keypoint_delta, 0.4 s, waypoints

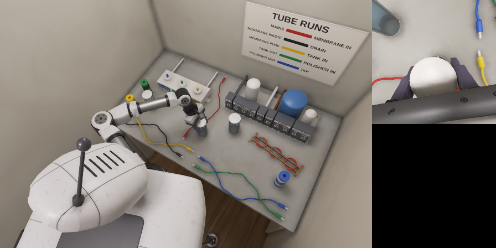R -74 1069 554, 31 93 -21, -57 0 -82, 60. Base. Camera 1993, -13 87 47, 99 15 0

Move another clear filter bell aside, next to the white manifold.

R496488504497501496503501504
